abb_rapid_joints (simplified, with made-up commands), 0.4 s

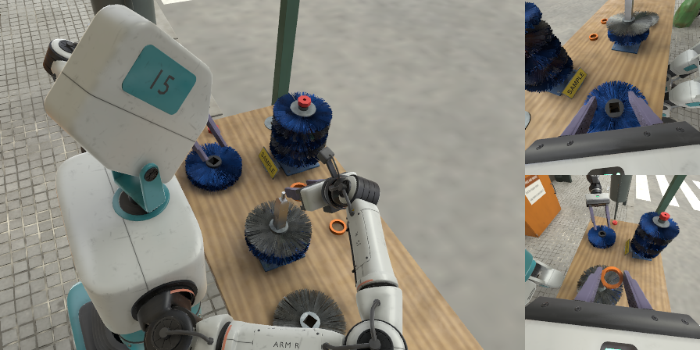R joints 111 39 -100 103 -50 51 -35, 445 21 278, 1 70 -71, 100 -1 0, 50. L joints 32 105 -61 104 -29 52 -96, 364 396 102, 30 -64 -71, -91 -42 0, 75. Torso joints 326. Base. Camera 15 -522 1078, 34 58 -74, 89 -45 6
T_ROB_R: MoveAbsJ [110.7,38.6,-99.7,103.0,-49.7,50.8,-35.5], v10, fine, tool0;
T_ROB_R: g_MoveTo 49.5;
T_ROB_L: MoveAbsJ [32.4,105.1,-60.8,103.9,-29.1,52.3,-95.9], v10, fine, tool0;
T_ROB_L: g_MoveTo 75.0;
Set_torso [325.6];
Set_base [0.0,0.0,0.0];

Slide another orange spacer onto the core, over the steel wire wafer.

T_ROB_R: MoveAbsJ [113.3,37.1,-102.2,108.9,-51.3,44.9,-29.7], v100, fine, tool0;
T_ROB_R: g_MoveTo 39.5;
T_ROB_L: MoveAbsJ [32.5,105.2,-60.6,104.0,-29.1,52.4,-95.7], v10, fine, tool0;
Set_torso [324.2];
